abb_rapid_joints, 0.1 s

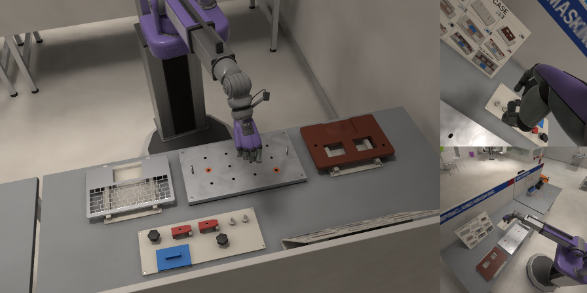R joints -1 96 175 -4 -60 8, 814 14 246, -1 0 -100, 99 -10 -1, 7, tips 17 29 104, 18 67 105, 6 36 87, -9 31 78, -18 32 71. Torso joints 701. Base. Camera 1574 -338 1283, -62 20 -76, 36 93 -4
MoveAbsJ [-0.7,96.0,175.5,-4.4,-59.6,7.7], vmax, fine, tool0;
g_MoveTo 7.5;
Set_thumb [17.4,28.9,103.6];
Set_index [17.9,66.5,105.1];
Set_middle [6.1,36.3,86.9];
Set_ring [-8.5,31.4,78.1];
Set_little [-18.4,31.9,70.9];
Set_torso [700.6];
Set_base [0.0,0.0,0.0];

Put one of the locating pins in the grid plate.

MoveAbsJ [2.3,92.4,188.2,-3.0,-55.4,5.1], vmax, fine, tool0;
g_MoveTo 7.8;
Set_thumb [17.2,28.9,103.6];
Set_index [17.6,65.9,105.5];
Set_middle [6.7,36.6,86.4];
Set_ring [-9.2,30.9,78.0];
Set_little [-17.6,32.1,71.2];
